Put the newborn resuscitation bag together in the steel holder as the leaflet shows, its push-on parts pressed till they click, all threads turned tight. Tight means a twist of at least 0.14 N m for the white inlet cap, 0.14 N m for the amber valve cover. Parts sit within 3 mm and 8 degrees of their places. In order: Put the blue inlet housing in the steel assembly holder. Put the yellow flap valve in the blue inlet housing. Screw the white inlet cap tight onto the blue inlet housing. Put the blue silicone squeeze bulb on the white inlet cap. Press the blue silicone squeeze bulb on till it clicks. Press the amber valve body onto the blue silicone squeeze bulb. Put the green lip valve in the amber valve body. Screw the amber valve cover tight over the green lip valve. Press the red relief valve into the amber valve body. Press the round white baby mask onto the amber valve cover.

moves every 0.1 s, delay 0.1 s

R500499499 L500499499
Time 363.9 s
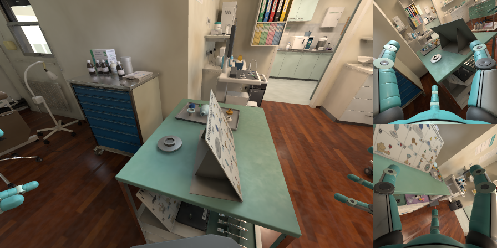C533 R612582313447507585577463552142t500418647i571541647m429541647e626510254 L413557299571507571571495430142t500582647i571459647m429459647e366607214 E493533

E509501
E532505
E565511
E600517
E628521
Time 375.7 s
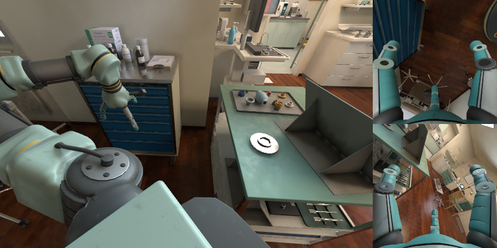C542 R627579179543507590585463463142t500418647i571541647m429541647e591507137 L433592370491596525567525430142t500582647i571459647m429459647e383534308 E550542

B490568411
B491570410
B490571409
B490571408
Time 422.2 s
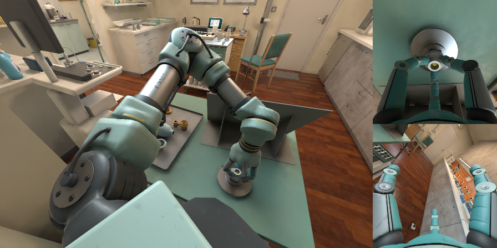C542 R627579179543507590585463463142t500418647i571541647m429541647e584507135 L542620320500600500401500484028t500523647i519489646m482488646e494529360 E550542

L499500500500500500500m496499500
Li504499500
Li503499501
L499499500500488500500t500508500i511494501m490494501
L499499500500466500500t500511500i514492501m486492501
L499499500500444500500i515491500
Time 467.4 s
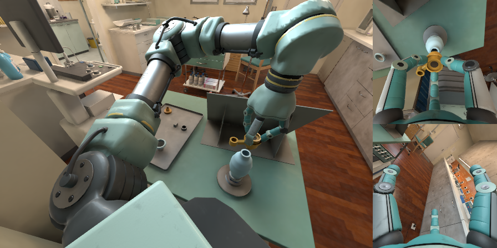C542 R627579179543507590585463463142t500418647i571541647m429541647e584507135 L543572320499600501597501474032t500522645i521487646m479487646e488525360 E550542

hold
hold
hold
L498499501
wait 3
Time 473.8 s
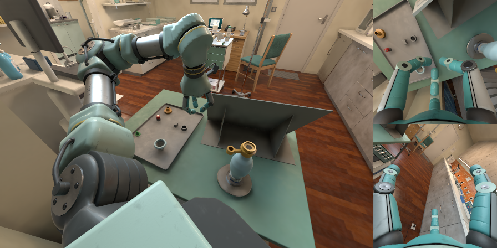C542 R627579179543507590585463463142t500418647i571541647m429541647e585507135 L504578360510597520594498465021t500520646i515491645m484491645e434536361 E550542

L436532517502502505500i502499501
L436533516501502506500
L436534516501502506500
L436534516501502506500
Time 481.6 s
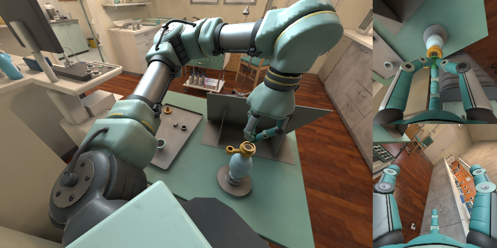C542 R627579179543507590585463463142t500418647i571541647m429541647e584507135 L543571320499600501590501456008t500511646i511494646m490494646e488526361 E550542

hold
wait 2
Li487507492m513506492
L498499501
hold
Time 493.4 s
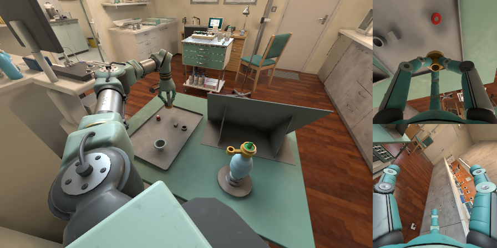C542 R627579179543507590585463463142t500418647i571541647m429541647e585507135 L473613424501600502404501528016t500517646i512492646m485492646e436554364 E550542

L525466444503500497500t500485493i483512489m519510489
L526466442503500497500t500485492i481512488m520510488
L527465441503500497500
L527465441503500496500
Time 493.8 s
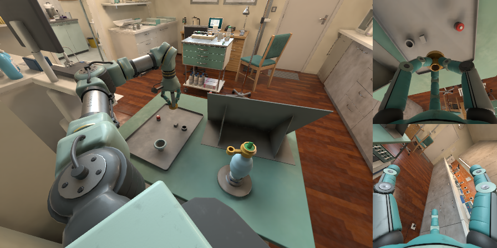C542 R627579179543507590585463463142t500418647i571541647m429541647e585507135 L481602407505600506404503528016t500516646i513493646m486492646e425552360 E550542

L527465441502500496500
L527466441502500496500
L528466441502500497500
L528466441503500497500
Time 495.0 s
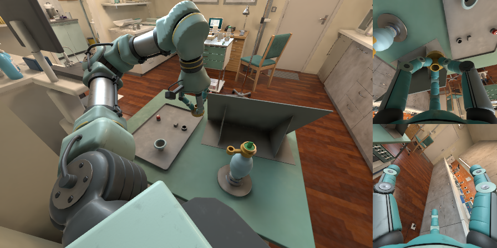C542 R627579179543507590585463463142t500418647i571541647m429541647e585507135 L507570352515597517405510529016t500516646i512492646m486492646e435540363 E550542

L540478446498500502500
L546485449496500504500
L551491452493500506500
L556498457491500508500
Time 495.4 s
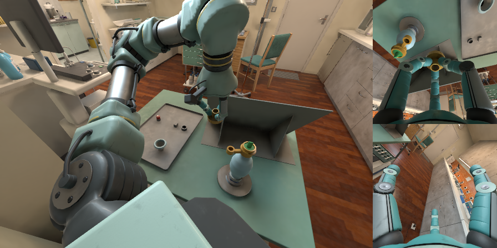C542 R627579179543507590585463463142t500418647i571541647m429541647e585507135 L520564335513598515405508529016t500516646i512492646m486492646e456530365 E550542

L557503462489500509500
L552507470490500509500
L543508477491500508500
L527506486494500505500t500490496i487509493m514507493
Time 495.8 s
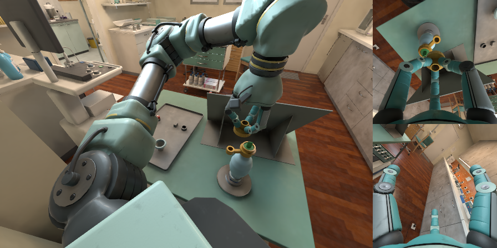C542 R627579179543507590585463463142t500418647i571541647m429541647e584507135 L537565322502600505404501528016t500516646i512492646m486492646e482528363 E550542

hold
hold
hold
hold
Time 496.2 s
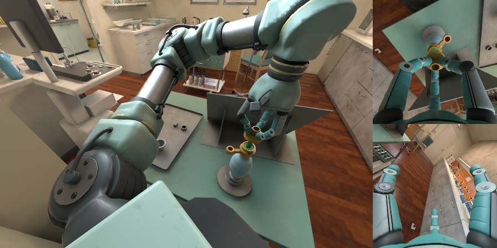C542 R627579179543507590585463463142t500418647i571541647m429541647e584507135 L542566319499600501404499528016t500517646i513493646m486492646e491529361 E550542

hold
hold
hold
L498499501
hold
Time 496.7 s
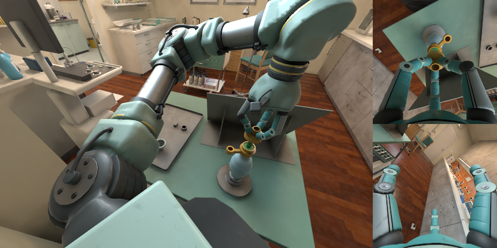C542 R627579179543507590585463463142t500418647i571541647m429541647e584507135 L543566320499600501404499528016t500517646i513493646m486492646e491529361 E550542

hold
hold
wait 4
L499507500499500500500
L499515499498500500500
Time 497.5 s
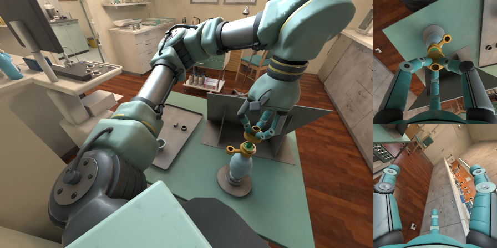C542 R627579179543507590585463463142t500418647i571541647m429541647e584507135 L542566320499600501404499528016t500517646i513493646m486492646e491529361 E550542

L499519499
L499518500498500500500
L499515500
L499515500
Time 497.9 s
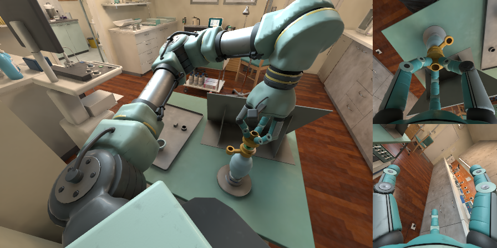C542 R627579179543507590585463463142t500418647i571541647m429541647e584507135 L543571319499600499404499528016t500517646i513493646m486492646e491533362 E550542

L498514500
L498513500500504500500
L498509500500523500500
L498505500500545500500
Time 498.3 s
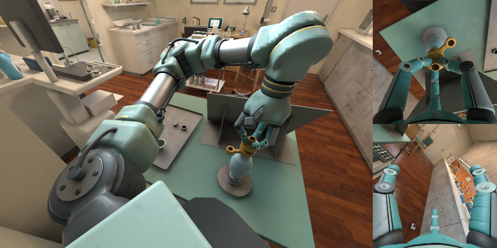C542 R627579179543507590585463463142t500418647i571541647m429541647e584507135 L543576319499600498404499528016t500517646i513493646m486492646e491537363 E550542

L498501500500563500500
L498501500500571500500
L499501501500574500500t500487494i485510491m516508491
L498501501500575500500t500486493i483512489m518509490
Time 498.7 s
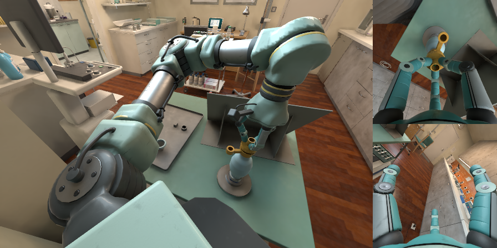C542 R627579179543507590585463463142t500418647i571541647m429541647e584507135 L543577319498600499434499575016t500517646i513492646m485492646e490534363 E550542

L498500501500575500500t500485492i482512488m519509488
L498500501500575500500m519509489
L499500500500575500500
L499500500500575500500i482513488
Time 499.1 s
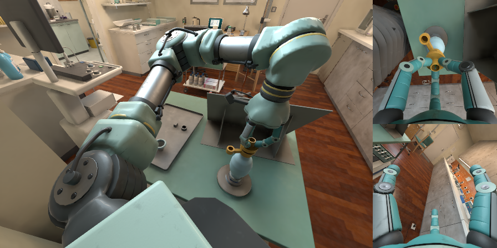C542 R627579179543507590585463463142t500418647i571541647m429541647e584507135 L543577320498600501509499600015t500516646i512492646m485493646e489530362 E550542

L499500500500575500500
L498500501500575500500
L498500501500575500500
L498500501500574500500
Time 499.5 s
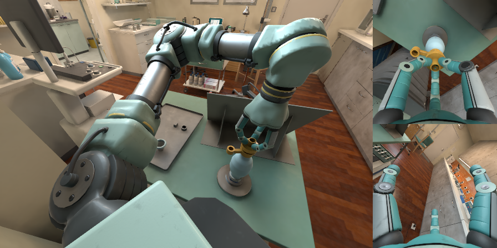C542 R627579179543507590585463463142t500418647i571541647m429541647e584507135 L543578320499600502579500561015t500516646i512492646m485493646e488526361 E550542

L499500500500574500500
L499500500500575500500
L499500500500575500500
L499500500500575500500
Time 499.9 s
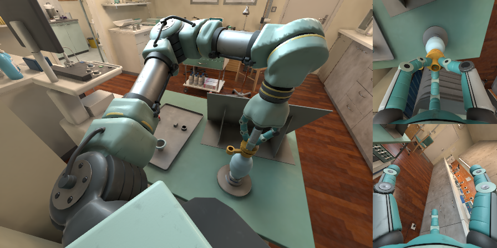C542 R627579179543507590585463463142t500418647i571541647m429541647e584507135 L543578320500600502599500485015t500516646i512492646m485493646e486523360 E550542

L499500500500574500500m520508489
L499500500500575500500
L499500500500575500500
L499500500499575500500
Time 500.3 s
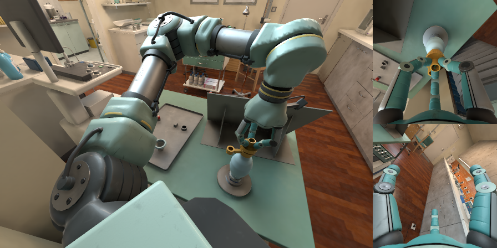C542 R627579179543507590585463463142t500418647i571541647m429541647e584507135 L543578320501600501556500417015t500516646i512492646m486492646e485521360 E550542

L499500500499574500500
L498500500499574500500
L498500500500574500500
L498500500500575500500
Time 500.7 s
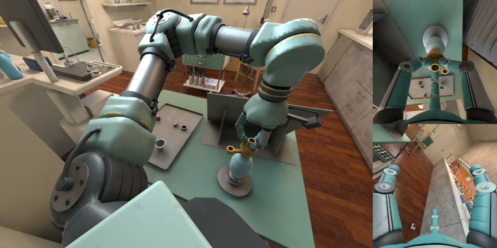C542 R627579179543507590585463463142t500418647i571541647m429541647e584507135 L543578320501600499478499402015t500516646i512492646m486492646e484520360 E550542

L498500500500575500500
L499500499500571500500
L498500500500552500500
L498500500500530500500
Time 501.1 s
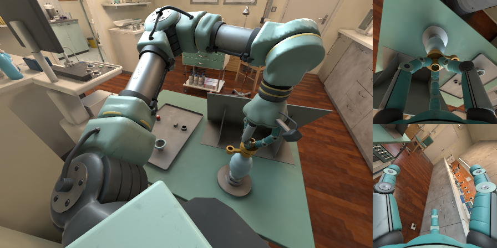C542 R627579179543507590585463463142t500418647i571541647m429541647e584507135 L543578320500600498414499449015t500516646i512492646m486492646e484518359 E550542

L498500500
hold
hold
Li483514488
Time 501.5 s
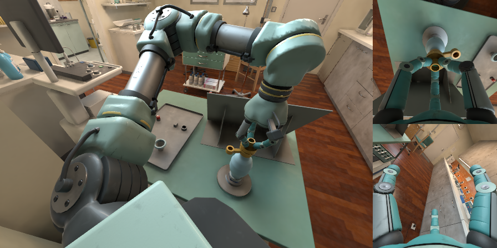C542 R627579179543507590585463463142t500418647i571541647m429541647e584507135 L543578320500600498404499473015t500516646i512492646m486492646e484518359 E550542

Lt500492497i491507495m510504495
Lt500499500i499500500m501500500
Lt500501500i501499500m499499500
Lt500503500i502499500m498499500
Lt500504500i503499500m497498500
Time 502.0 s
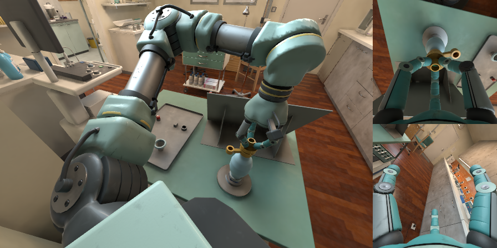C542 R627579179543507590585463463142t500418647i571541647m429541647e584507135 L543578320500600498404499473019t500518646i514491647m484491646e484518359 E550542

Li503499500
Lt500503500i503498500m497498500
Li503498500
Lt500502500i503498500
Lm498499500
L499499500500488500500t500511500i510495501m490495501
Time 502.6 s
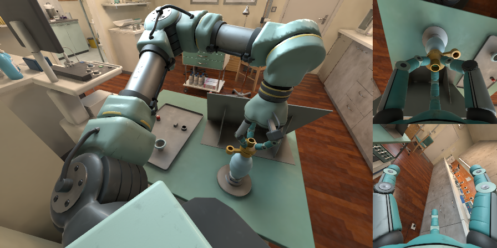C542 R627579179543507590585463463142t500418647i571541647m429541647e584507135 L543578320500600498404499473026t500522646i517490646m481489646e484518359 E550542

L499499500500467500500t500517500i516491500m481489500
L499499500500446500500t500514500i518490500m480488500
L498500501500433501500i511494500m482490499
L498500501501428501500i504498500m497498500
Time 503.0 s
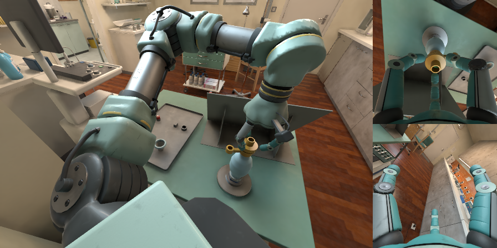C542 R627579179543507590585463463142t500418647i571541647m429541647e584507135 L543578319500600498414499449056t500536646i530482646m467481646e484518359 E550542

L498499501501426501500i499501500m504502501e503502500
L499498500501426500500m507504501
L499498500501426500500
L498499500501426500500
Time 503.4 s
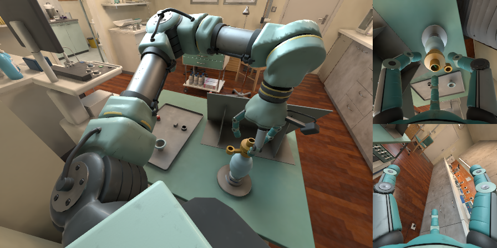C542 R627579179543507590585463463142t500418647i571541647m429541647e584507135 L543578320500600499477499403062t500538646i533481646m464479646e484519359 E550542

L498500500500426500500
L498500500500427500500
L498499500500427500500
L499499500500427500500
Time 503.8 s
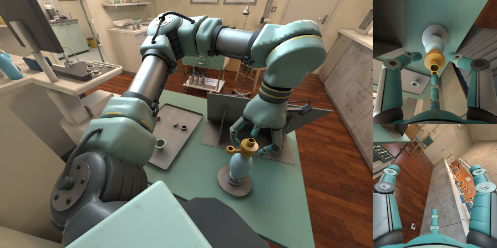C542 R627579179543507590585463463142t500418647i571541647m429541647e584507135 L543578320500600500554500416060t500538646i533481646m467481646e485521360 E550542

L499499500500426500500
L499501500500426500500
L498501500500426500500
L498502500500426500500
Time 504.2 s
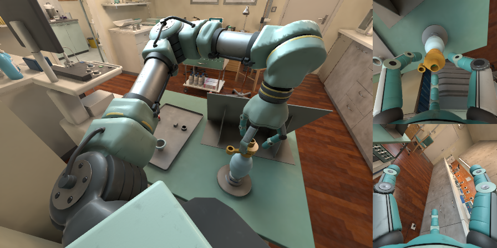C542 R627579179543507590585463463142t500418647i571541647m429541647e584507135 L543578320500600500598500481060t500538646i533481646m467481646e486524361 E550542

L498503500500426500500
L499503500501426500500
L499503500500427500500
L499502500500427500500
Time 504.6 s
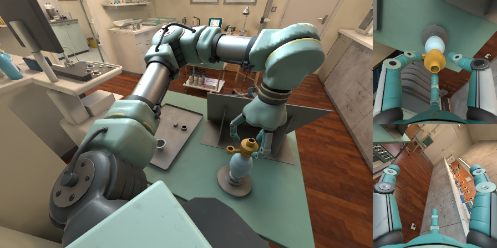C542 R627579179543507590585463463142t500418647i571541647m429541647e584507135 L543580320500600500581500558060t500538646i533481646m467481646e487528362 E550542

L498502500500427500500
L498502500500426500500
L498503500500426500500
L499502500500426500500e504511502
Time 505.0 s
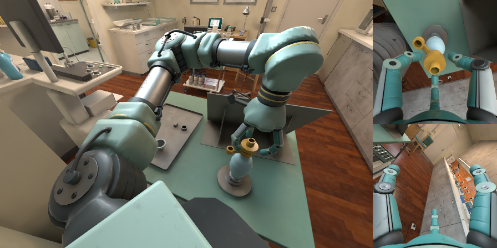C542 R627579179543507590585463463142t500418647i571541647m429541647e584507135 L543580320500600500515500599060t500538646i533481646m467481646e488532363 E550542

L499501500500426500500
L499500500500426500500
L498499500500426500500
L498499500500439500500
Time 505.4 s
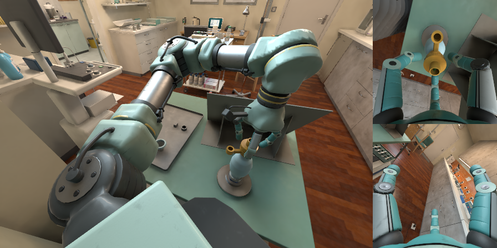C542 R627579179543507590585463463142t500418647i571541647m429541647e584507135 L543581320500600500438500579060t500538646i533481646m467481646e489535363 E550542

L498499500500460500500
hold
hold
hold
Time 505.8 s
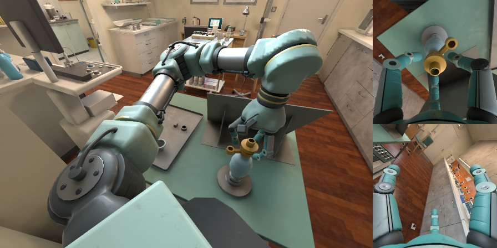C542 R627579179543507590585463463142t500418647i571541647m429541647e584507135 L543581320500600500406500535060t500538646i533481646m467481646e490538363 E550542

hold
Lt500497500i497502500m503502500
Lt500496500i496502500m504502500
Lt500496500i496502500m504502500
Lt500496500i496502500m504502500
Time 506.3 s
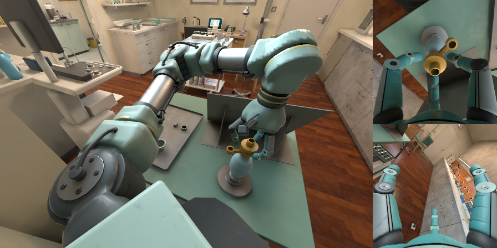C542 R627579179543507590585463463142t500418647i571541647m429541647e584507135 L543581320500600500406500534056t500536646i531482646m469482646e490538363 E550542

Lt500496500i496502500m504502500
Lt500496500i496502500m504502500
Lt500498500
Lt500494498i492505497m508505497
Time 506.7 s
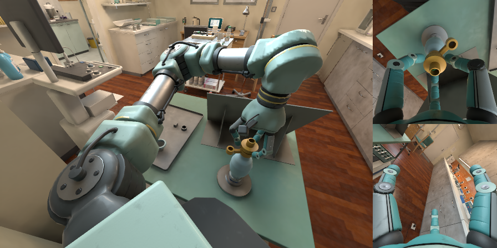C542 R627579179543507590585463463142t500418647i571541647m429541647e584507135 L543581320500600500406500534046t500531646i527484646m473484647e490538363 E550542

Lt500489496i486508494m514508494
Lt500487495i484509493m516509493
L499499500500504500500t500488496i485509494
L499499500500523500500
L499499500500545500500
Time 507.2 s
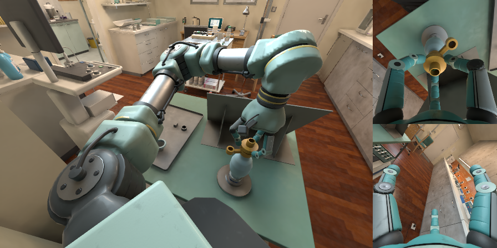C542 R627579179543507590585463463142t500418647i571541647m429541647e584507135 L543582320499600500407500536042t500529646i525485646m475486646e490538363 E550542

L498499500500564500500
L498499500500572500500
L498499500500575500500
L499499500500575500500
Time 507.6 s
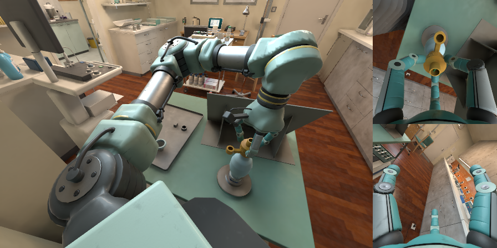C542 R627579179543507590585463463142t500418647i571541647m429541647e584507135 L543582320499600500448499586042t500529646i525485646m475486646e489535363 E550542

L499499500500575500500
L499499500499575500500
L498499500499576500500
L498499500499576500500
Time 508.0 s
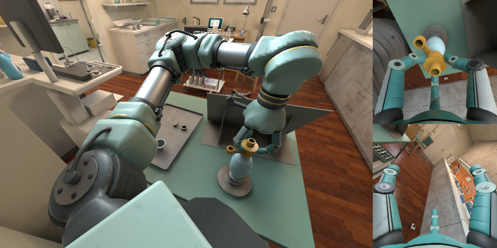C542 R627579179543507590585463463142t500418647i571541647m429541647e584507135 L543582320499600500527500596042t500529646i525485646m475486646e488531362 E550542

L498499500500576499500
L498499500500575499500i487510494
L498499500500575499500
L499499500500575500500
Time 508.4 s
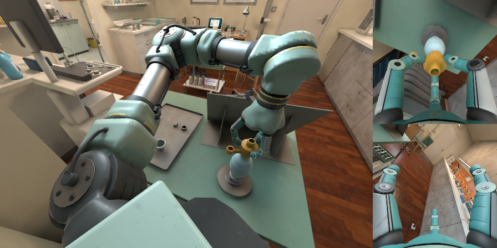C542 R627579179543507590585463463142t500418647i571541647m429541647e584507135 L543582320500600500589500545042t500529646i525485646m475486646e487528362 E550542

L499499500500576500500
L499499500500576500500
L498499500500576500500
L498499500500575500500
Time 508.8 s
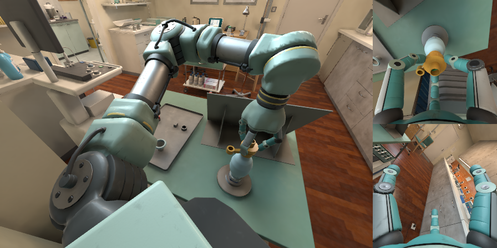C542 R627579179543507590585463463142t500418647i571541647m429541647e584507135 L543582320500600500593500464042t500529646i525485646m475486646e486525361 E550542

L498499500500575500500
L499499500500575500500
L499499500500576500500
L498499500500576500500
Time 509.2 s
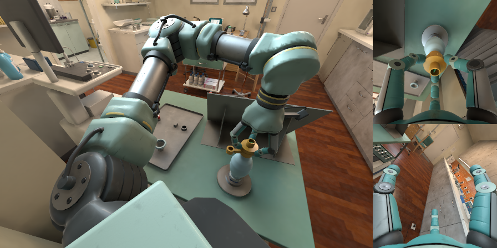C542 R627579179543507590585463463142t500418647i571541647m429541647e584507135 L543582320500600500537500407042t500529646i525486646m475486646e485522360 E550542

L498499500500576500500
L498499500500576500500
L498499500500575500500
L499499500500576500500
